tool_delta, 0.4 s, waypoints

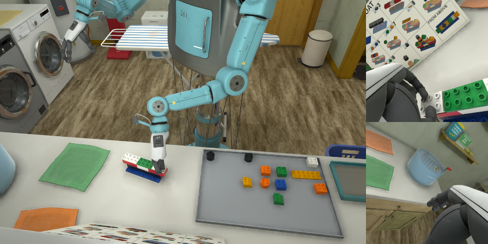R -458 511 994, 0 100 0, -73 0 -69, 96, tips 15 -12 123, 21 106 124, 4 106 125. L -114 741 565, 3 100 -2, -6 2 100, 9, tips 17 -30 107, 18 -63 108, 7 -45 63. Base. Camera 794, -3 68 73, 100 5 0

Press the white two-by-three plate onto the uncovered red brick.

R500500500 L498502512500500500491t501493497i502509497m500500500 B500500500
